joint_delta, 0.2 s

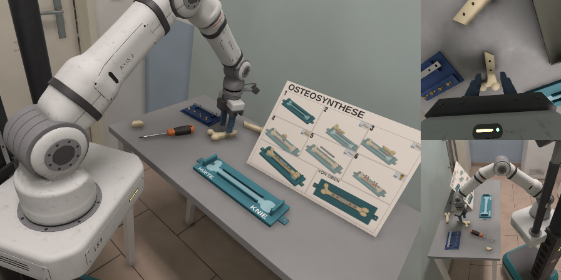R joints -65 46 88 0 46 25, 315 548 51, 0 0 -100, 64 -77 0, 43. Torso joints 544. Base. Camera 434 -363 596, -15 82 -56, 96 26 12

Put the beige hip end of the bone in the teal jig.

R500516504500480500500 B500500500
